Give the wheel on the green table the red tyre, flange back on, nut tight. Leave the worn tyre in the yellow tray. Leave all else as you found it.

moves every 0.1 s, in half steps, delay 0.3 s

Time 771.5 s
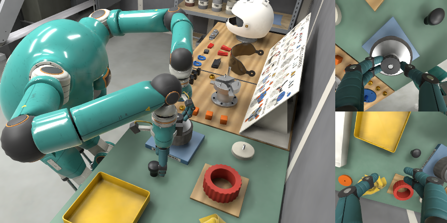C539 R503648378500600500498500600055t500463645i512536646m488536646e435604352 L515667447500600500410500456034t500526645i512475647m488474647e511605522

L498498502500388498500t500477491
L498498502498388498500m500518494e494478499
L498498502498390498500
L498498502500390500500
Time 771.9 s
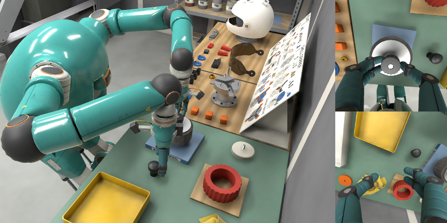C539 R503648378500600500498500600055t500463645i512536646m488536646e435604352 L515667447500600500482500402034t500526645i512475646m488475646e510602521

L498498500500388500500
L498498500500388498500
L498498500498390498500
L498498500498390498500e490476497
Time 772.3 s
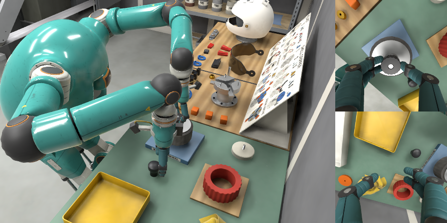C539 R503648378500600500498500600055t500463645i512536646m488536646e435604352 L515667447500600500552500415034t500527645i512476646m488475646e509599521

L498498500498388498500
L498498500498388498500
L498498500498390498500t500479492i500515495m500516495
L500498498500390500500t500477491i500517494m500518494
